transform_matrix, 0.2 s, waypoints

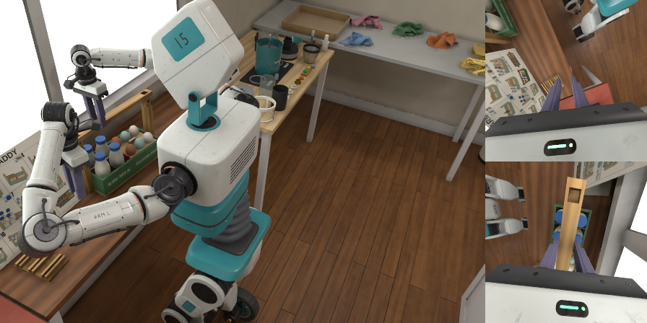R 546 -62 264, -9 -1 -100, 99 -9 -9, 35. L 310 291 323, 0 0 -100, -96 28 0, 26. Base. Camera -442 891 1184, 30 -71 -64, -90 -44 6
right matrix: 0.094 0.991 -0.092 0.546 0.995 -0.095 -0.005 -0.062 -0.014 -0.091 -0.996 0.264; gripper: 0.035
left matrix: -0.276 -0.961 0.003 0.310 -0.961 0.276 0.000 0.291 -0.001 -0.003 -1.000 0.323; gripper: 0.026
base: 0.000 0.000 0.000

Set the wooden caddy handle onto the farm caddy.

right matrix: 0.120 0.989 -0.085 0.543 0.993 -0.120 0.002 -0.062 -0.008 -0.085 -0.996 0.264; gripper: 0.000
left matrix: -0.276 -0.961 0.004 0.309 -0.961 0.276 0.000 0.291 -0.001 -0.003 -1.000 0.323
